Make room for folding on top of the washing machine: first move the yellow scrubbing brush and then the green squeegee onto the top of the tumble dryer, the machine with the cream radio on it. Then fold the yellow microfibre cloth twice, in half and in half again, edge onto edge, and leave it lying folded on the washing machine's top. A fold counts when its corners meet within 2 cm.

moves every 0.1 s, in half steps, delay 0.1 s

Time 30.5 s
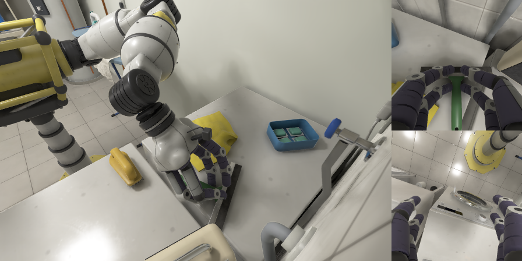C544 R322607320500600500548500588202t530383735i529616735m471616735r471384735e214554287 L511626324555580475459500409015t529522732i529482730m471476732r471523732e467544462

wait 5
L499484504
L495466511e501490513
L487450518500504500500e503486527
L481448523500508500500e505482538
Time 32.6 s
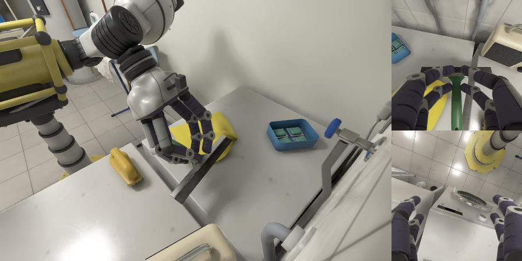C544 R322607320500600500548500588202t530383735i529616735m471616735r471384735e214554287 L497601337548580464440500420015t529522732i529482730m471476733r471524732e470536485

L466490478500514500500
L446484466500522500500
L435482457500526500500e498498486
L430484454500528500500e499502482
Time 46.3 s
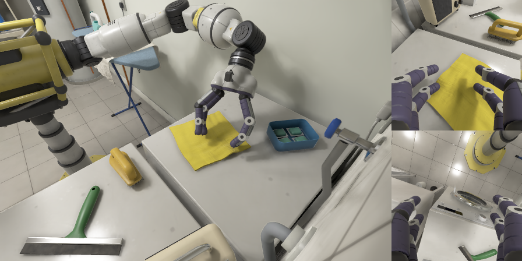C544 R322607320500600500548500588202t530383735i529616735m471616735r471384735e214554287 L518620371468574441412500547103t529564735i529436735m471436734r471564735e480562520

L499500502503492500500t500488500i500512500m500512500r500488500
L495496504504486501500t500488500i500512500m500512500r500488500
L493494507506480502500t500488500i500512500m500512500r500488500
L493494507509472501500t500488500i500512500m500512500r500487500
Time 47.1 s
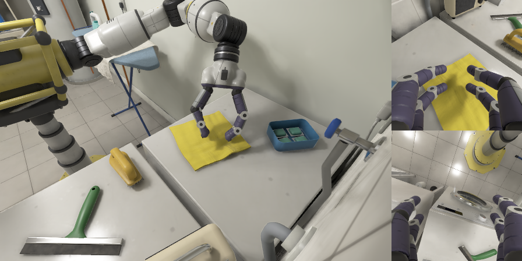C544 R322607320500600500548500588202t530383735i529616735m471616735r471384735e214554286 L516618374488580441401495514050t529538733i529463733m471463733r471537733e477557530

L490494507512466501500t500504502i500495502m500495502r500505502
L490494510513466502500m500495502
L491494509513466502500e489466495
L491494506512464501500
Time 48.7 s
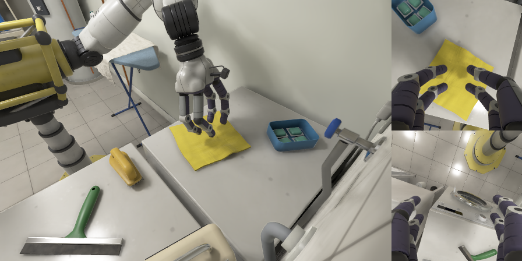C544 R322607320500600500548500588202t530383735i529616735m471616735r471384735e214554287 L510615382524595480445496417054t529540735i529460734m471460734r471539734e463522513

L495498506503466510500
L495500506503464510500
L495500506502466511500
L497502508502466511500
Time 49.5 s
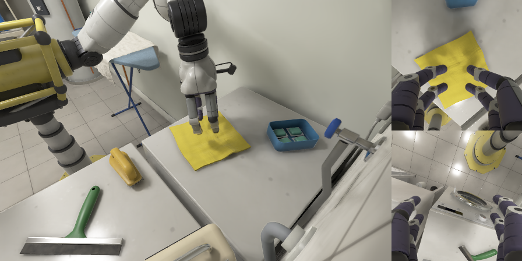C544 R322607320500600500548500588202t530383735i529616735m471616735r471384735e214554287 L508615385514599494498494400054t529540735i529460734m471460734r471539734e460517502

L497504508503466510500e503506485
L494500505503466510500
L497500508502466511500
L497502508502468511500
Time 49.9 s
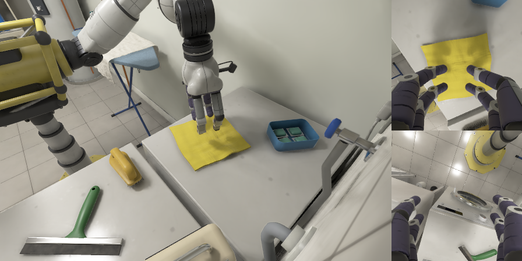C544 R322607320500600500548500588202t530383735i529616735m471616735r471384735e214554287 L506616387507600498526497403054t529540735i529460734m471460734r471539734e461519500

L497502508501474508500
L498502503501484506500
L500500503502490504500
L500500503502494501500
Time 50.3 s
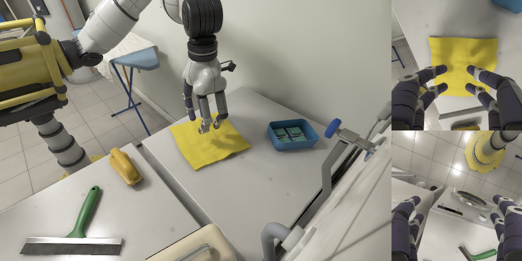C544 R322607320500600500548500588202t530383735i529616735m471616735r471384735e214554287 L506616388501600499542499409054t529540735i529460734m471460734r471539734e461519498

L499500502500496500500
hold
hold
hold
L500512497
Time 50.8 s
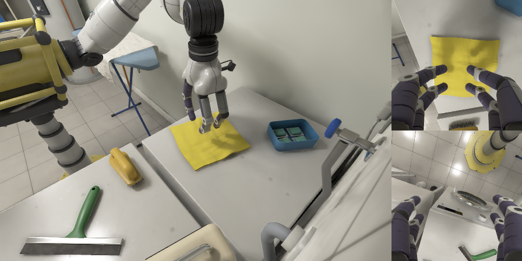C544 R322607320500600500548500588202t530383735i529616735m471616735r471384735e214554286 L506616389500600500545500411054t529540735i529460734m471460734r471539734e461519498

L501528496500502500500
L502542494502504501500
L504544495500506500500
L501536498
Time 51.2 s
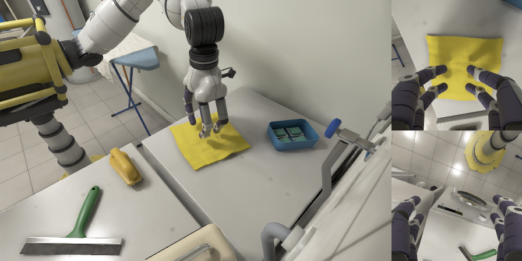C544 R322607320500600500548500588202t530383735i529616735m471616735r471384735e214554286 L506623388500600501543501410054t529540735i529460734m471460734r471539734e462521496

L500528500
L498522499
L499520502
L494512508499496502500
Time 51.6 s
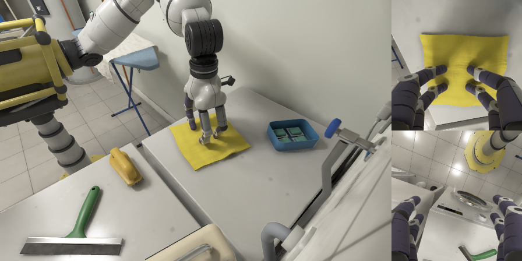C544 R322607320500600500548500588202t529383735i529616735m471616735r471384735e214554286 L506629387500600500542500409054t529540735i529460734m471460734r471539734e463523495

L488506516499490502500
L482506524500486500500
L475506531502484501500e498496533
L469506537502480501500t500499500m500498501
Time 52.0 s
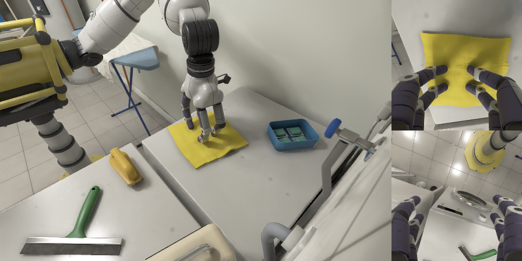C544 R322607320500600500548500588202t530383735i529616735m471616735r471384735e214554286 L503629391501600500549499413053t529540735i529462734m471461734r471540734e463522499

L468506541502478501500i500498501
L470506538502480501500
L476506530500484503500i500497502
L482506521500488503500m500497502
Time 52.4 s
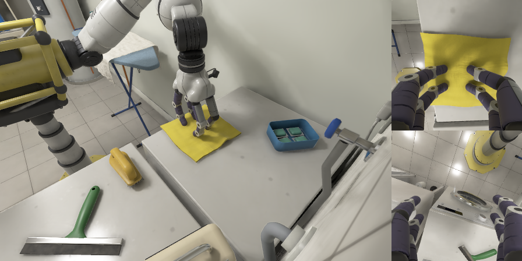C544 R322607320500600500548500588202t530383735i529616735m471616735r471384735e213554286 L497629399501600499562499421053t529540735i529462734m471462734r471540734e461519508

L487506518503492502500r500500501
L493508510503496502500i500496501m500497501
L498508503i500496501
Lt500500499m500497500
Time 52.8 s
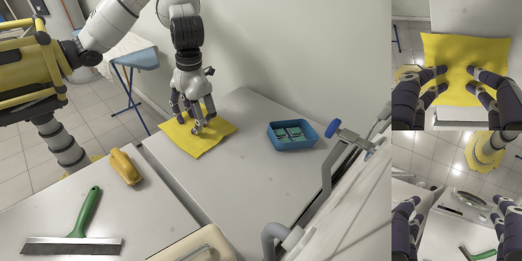C544 R322607320500600500548500588202t530383735i529616735m471616735r471384735e214554286 L494629401500600500566500425053t529540735i529461735m471461735r471540735e460518511

Li500496501
L499504502t500499500i500500501m500501500r500498500
L498488503t500494499i500509498m500510498r500490497
L495472506498500499500t500487497i500519494m500520494r500480494
L491468513492500494500t500482495i500527491m500527491r500473491
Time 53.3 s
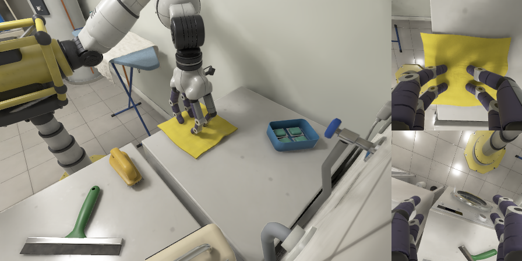C544 R322607320500600500548500588202t530383735i529616735m471616735r471384735e214554287 L494628402500600500566500425051t529538734i529462735m471462735r471538735e460518511

L483476520485500487500t500503502i500495502m500495502r500505502e491502577
L477488528479500482500e497522609
L474494533477502481500m500482506e496532618
L482496521484502488500e496522574
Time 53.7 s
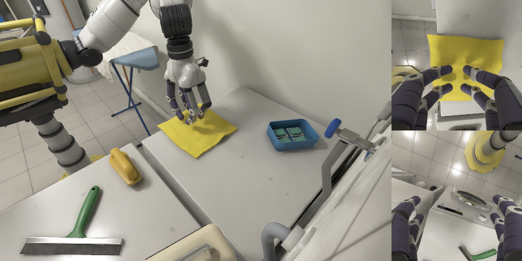C544 R322607320500600500548500588202t530383735i529616735m471616735r471384735e213554286 L491623405509599490565486425037t529533734i529470733m471471733r471529733e458519527

Lt500501500i500498500e500510524
hold
Lr500501500
hold
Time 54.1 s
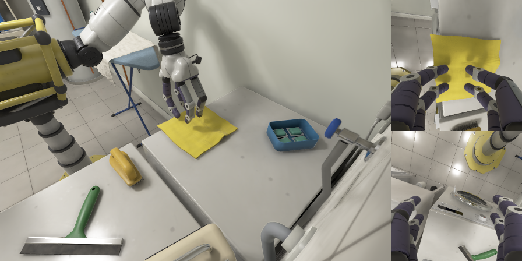C544 R322607320500600500548500588202t530383735i529616735m471616735r471384735e213554286 L489622407515597482563477426048t529537735i529464735m471464735r471536734e458522537

R500500500 L498500503498500499500
L494500508494500495500
L488498516490500490500
L480498525483500485500e494536577
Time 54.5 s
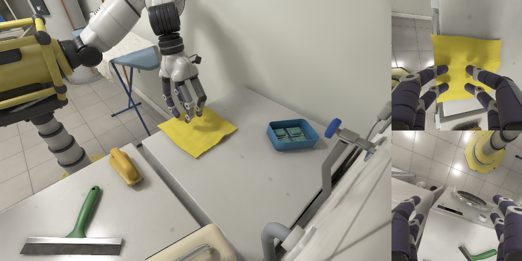C544 R322607320500600500548500588202t530383735i529616735m471616735r471384735e213554286 L489622408516597481563475427048t529537735i529463735m471464735r471537735e458522540

L474498528480502483500e501568597
L476498530480502483500e503576591
L480500525483500485500e499566576
L479498522485500487500e495558565
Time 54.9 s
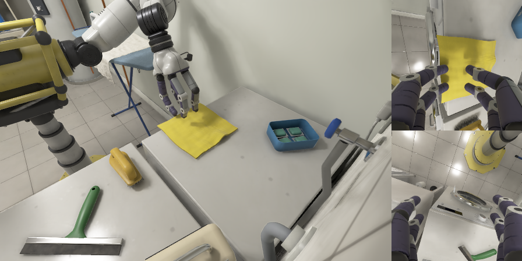C544 R322607321500600500548500588202t530383735i529616735m471616735r471384735e213555286 L485621413528590467558457431048t529537735i529463735m471464735r471537735e457535558

L482500521487500488500e486538557
L484502518487502488500e476518550
L484502518488502489500e470506548
L483506520487500488500e466502547
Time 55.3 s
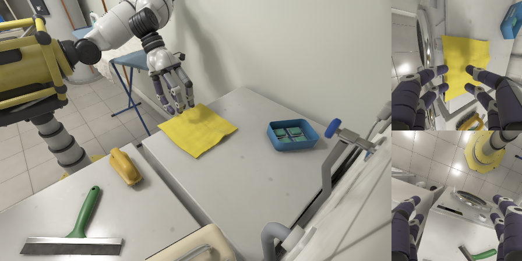C544 R322607320500600500548500588202t530383735i529616735m471616735r471384735e213554286 L481621417537582456553443437048t529537735i529463735m471464735r471537735e454545572

L485514521487500488500
L485526517489500492500
L490542510495500496500
L499548502
